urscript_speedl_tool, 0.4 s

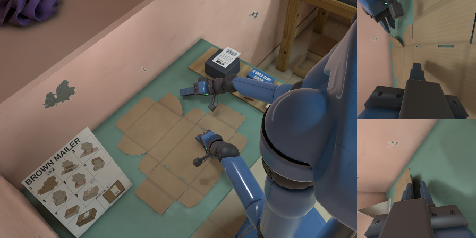R -89 1150 959, -89 41 21, 46 74 49, 22. L -32 1155 723, -43 59 68, 31 81 -50, 0. Base. Camera 1195, -8 81 58, 99 10 0

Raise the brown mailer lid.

speedl(in_tool([-0.001, 0.002, 0.001, 0.00, 0.00, 0.00]), a=5) # right
rq_move(194) # right
speedl(in_tool([0.045, 0.110, -0.042, 0.11, 0.00, -0.01]), a=5) # left
rq_move(251) # left
set_base([0.000, 0.000, 0.000])
